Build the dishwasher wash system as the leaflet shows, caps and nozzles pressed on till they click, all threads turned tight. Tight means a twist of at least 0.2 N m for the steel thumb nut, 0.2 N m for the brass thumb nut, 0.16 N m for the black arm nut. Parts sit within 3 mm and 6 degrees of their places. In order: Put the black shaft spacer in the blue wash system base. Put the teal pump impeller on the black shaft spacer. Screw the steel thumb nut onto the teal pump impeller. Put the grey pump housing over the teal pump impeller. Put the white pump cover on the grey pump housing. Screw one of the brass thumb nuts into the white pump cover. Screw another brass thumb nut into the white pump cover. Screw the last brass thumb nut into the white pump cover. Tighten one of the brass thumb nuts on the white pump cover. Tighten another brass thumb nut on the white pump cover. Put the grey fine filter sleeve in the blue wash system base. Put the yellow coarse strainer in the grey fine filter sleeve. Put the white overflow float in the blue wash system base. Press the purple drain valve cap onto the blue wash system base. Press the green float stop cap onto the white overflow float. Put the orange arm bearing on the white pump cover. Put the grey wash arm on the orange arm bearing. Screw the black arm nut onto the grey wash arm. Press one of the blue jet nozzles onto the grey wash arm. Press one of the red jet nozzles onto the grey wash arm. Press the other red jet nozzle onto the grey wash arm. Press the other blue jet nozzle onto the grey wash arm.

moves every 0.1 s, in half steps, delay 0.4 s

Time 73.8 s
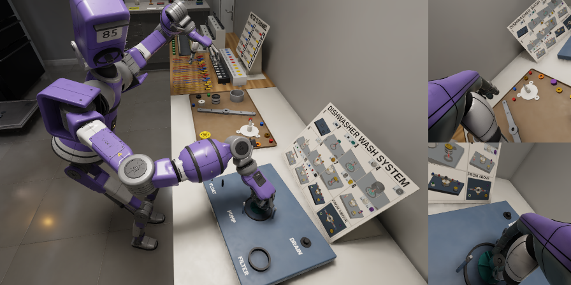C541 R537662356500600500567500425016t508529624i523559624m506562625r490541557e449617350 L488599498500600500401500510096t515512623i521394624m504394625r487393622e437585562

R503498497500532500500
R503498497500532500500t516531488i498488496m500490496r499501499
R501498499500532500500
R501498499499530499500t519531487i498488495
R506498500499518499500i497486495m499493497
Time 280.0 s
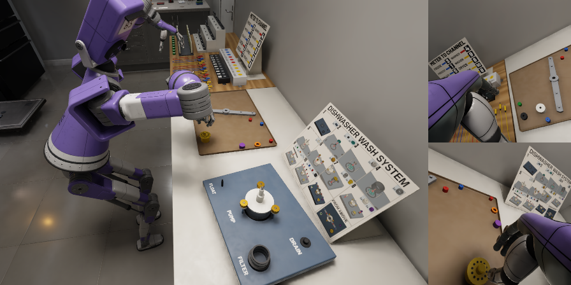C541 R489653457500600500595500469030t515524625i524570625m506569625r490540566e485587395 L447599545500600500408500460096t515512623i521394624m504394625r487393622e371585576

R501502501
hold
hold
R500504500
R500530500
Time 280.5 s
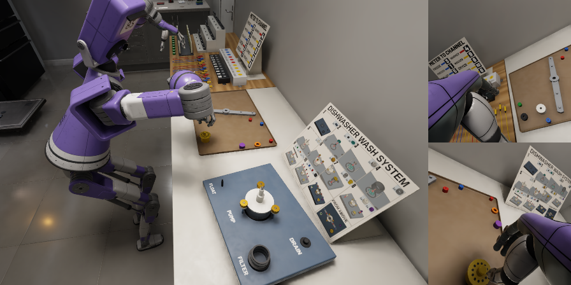C541 R488653457500600500595500469030t515524625i524570625m506569625r490540566e485587395 L447599545500600500408500460096t515512623i521394624m504394625r487393622e371585576

R499556501
R499560501
R497550500
R497538500
R500526500e502510507
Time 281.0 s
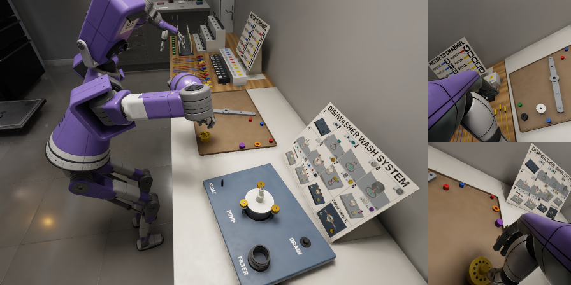C541 R488657457500600500595500469030t515524625i524570625m506569625r490540566e486589396 L447599545500600500408500460096t515512623i521394624m504394625r487393622e371585576

R501512501
R500504500
hold
hold
Rt500504500i500497500m500497500
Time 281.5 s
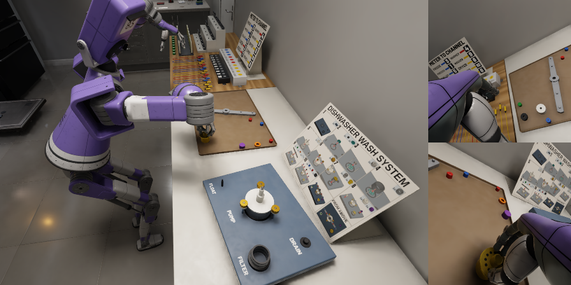C541 R488668457500600500595500469030t515524625i524570625m506569625r490540566e487596398 L447599545500600500408500460096t515512623i521394624m504394625r487393622e371585576

Rt500506500i500495500m500495500
Rt500501500i500495500m500495500
Ri500495500m500495500
Ri500495500m500495500
Ri500495500m500495500
Ri500494500m500495500
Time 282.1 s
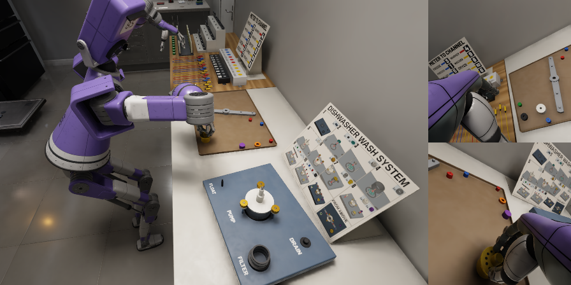C541 R488668457500600500595500469023t515527625i524566626m506565625r490540566e487596398 L447599545500600500408500460096t515512623i521394624m504394625r487393622e371585576

Ri500496500m500495500
Rt500507499i500498499m500498499
Rt501511498i499498498m500498498r500500498
Rt501510498i499498499r500500497
Rt501509498i499495499m500496499r500500497
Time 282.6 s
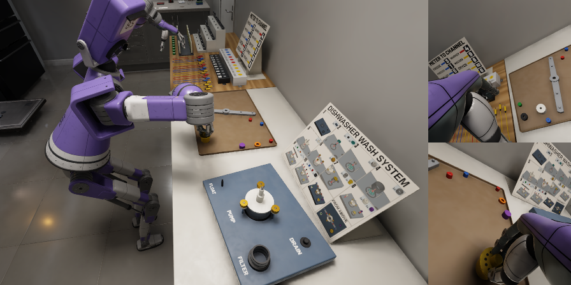C541 R488668457500600500595500469019t515524625i524559626m506558626r490540566e487596398 L447599545500600500408500460096t515512623i521394624m504394625r487393622e371585576

R500500500t500509498i499494499m500495499r500500497
R500496500t500509498i499493498m500494498r500500497
R503490500t500512497i499493498m500494497r500500497
R517478502500502500500i499493498r500500497
R536468502500506500500t501513497r500501497
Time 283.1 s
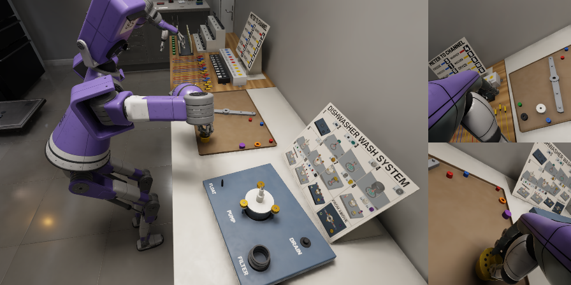C541 R488668457500600500595500469011t515531624i523558625m506556625r490540563e487596398 L447599545500600500408500460096t515512623i521394624m504394625r487393622e371585576

R564470501500510500500
R588478495500512500500e495486482
R601480489500514500500r500501498e495486482
R602480481500516500500e495488485
R600482472501518499500
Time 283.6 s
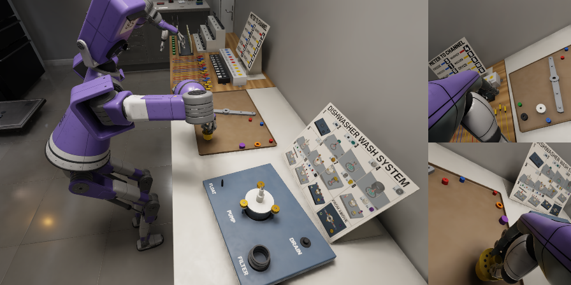C541 R495662458500600500594500465010t515531624i524557625m507556625r490541558e487593396 L447599545500600500408500460096t515512623i521394624m504394625r487393622e371585576

R601482462500518497500
R596484452499516499500
R589482445501516499500
R583482437501518499500e496496483
R580482429500520497500e495494485
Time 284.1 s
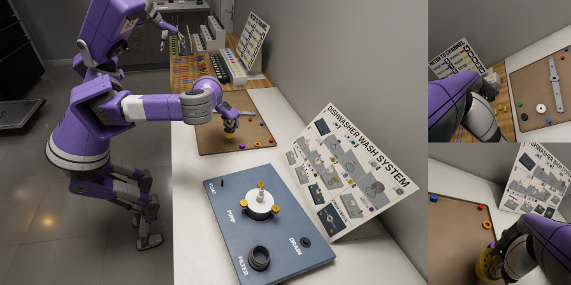C541 R523657451499600500587500451010t515531624i524557625m507556625r490542556e485591392 L447599545500600500408500460096t515512623i521394624m504394625r487393622e371585576

R569482425500518497500e495498482
R565482418499518499500e495502479
R556482410499520499500e493502478
R550484405500520500500e492502476
R540484404501520499500e490498475
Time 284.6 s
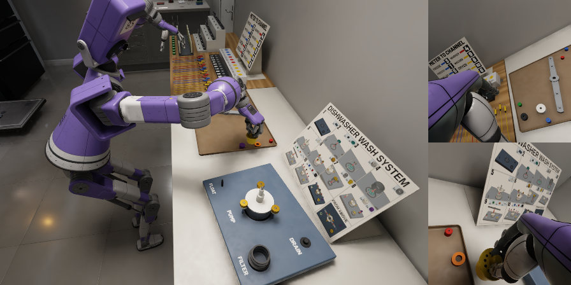C541 R545653434500600500578500437010t515531624i524557625m507556625r490542556e484591387 L447599545500600500408500460096t515512623i521394624m504394625r487393622e371585576

R531482402500520497500
R523480400499522499500
R515482396499522499500
R508484395500522500500t502512496r500501500
R498484394500524500500
